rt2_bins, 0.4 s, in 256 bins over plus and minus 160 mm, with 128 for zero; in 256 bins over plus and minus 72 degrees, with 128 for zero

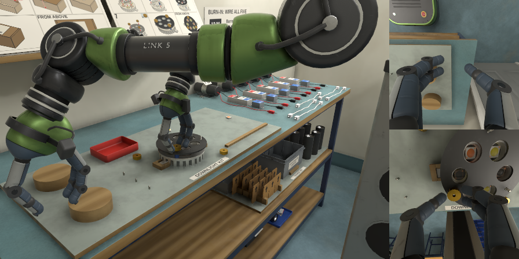R 390 46 79, -1 -4 -100, 5 -100 4, 26, tips 0 -22 145, 12 21 147, -12 21 147. L 315 413 132, 0 0 -100, 8 100 0, 36, tips 0 27 145, 12 -26 147, -12 -26 146. Base. Camera -129 582 425, 60 -71 -38, -76 -65 0

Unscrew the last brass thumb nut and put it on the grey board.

0 129 129 129 129 128 70 221 128 130 128 128 125 128 128 123 128 128 128 128 128 128 128 182 128 128 128 128 128 128 128 128 128 128 128 128
